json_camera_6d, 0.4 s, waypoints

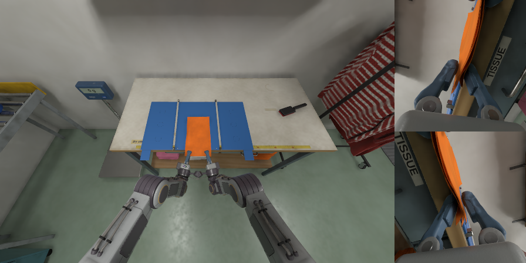R 53 120 726, -24 -89 38, 0 -40 -92, 6. L -43 121 725, 24 -89 39, 0 40 92, 7. Base. Head 0 60. Camera 1558, 0 -50 -87
{"right": {"position": [0.053, 0.120, 0.726], "rotation": [-0.970, 0.225, -0.097, 0.000, -0.397, -0.918], "gripper": 0.006}, "left": {"position": [-0.043, 0.121, 0.725], "rotation": [0.970, 0.223, -0.097, 0.000, 0.397, 0.918], "gripper": 0.007}, "base": [0.000, 0.000, 0.000], "head": [0.001, 1.047]}

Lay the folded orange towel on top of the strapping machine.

{"right": {"position": [0.053, 0.121, 0.726], "rotation": [-0.969, 0.224, -0.100, -0.001, -0.410, -0.912], "gripper": 0.008}, "left": {"position": [-0.043, 0.122, 0.728], "rotation": [0.970, 0.221, -0.100, 0.000, 0.412, 0.911], "gripper": 0.008}, "base": [0.000, 0.000, 0.000], "head": [0.000, 1.047]}
